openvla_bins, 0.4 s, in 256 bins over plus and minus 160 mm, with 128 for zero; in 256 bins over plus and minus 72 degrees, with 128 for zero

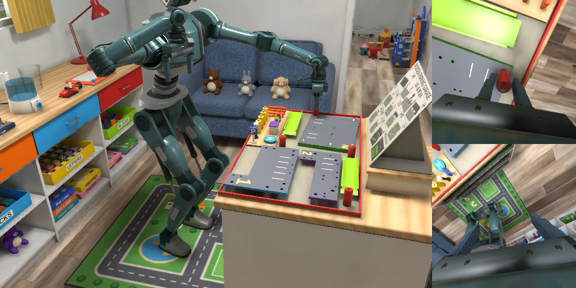R -138 -262 1505, 3 89 46, -63 37 -69, 110. L 474 -178 1895, 4 89 46, 25 -45 86, 36. Base. Camera 800, -3 -89 -46

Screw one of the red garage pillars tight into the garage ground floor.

128 128 128 128 128 128 255 128 129 129 124 56 92 84 128 128 128
